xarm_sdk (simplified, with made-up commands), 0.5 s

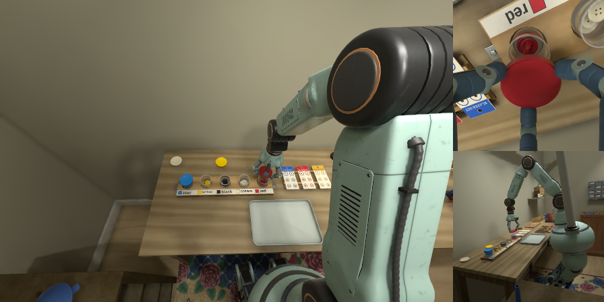R 409 -18 99, 0 0 -100, 86 50 0, 51, tips 0 -31 145, 31 18 146, -30 17 146. Base. Camera 48 201 734, 61 -7 -79, -12 -99 0
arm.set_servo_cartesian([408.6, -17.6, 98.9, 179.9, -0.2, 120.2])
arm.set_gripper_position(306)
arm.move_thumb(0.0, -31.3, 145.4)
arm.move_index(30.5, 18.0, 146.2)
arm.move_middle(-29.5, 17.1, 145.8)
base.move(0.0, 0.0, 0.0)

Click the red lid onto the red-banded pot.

arm.set_servo_cartesian([390.4, -10.4, 78.7, 176.1, 6.9, 119.9])
arm.set_gripper_position(219)
arm.move_thumb(0.0, -1.9, 131.2)
arm.move_index(-7.9, -5.0, 122.4)
arm.move_middle(8.5, -2.9, 122.8)
base.move(-0.2, -0.1, 0.0)
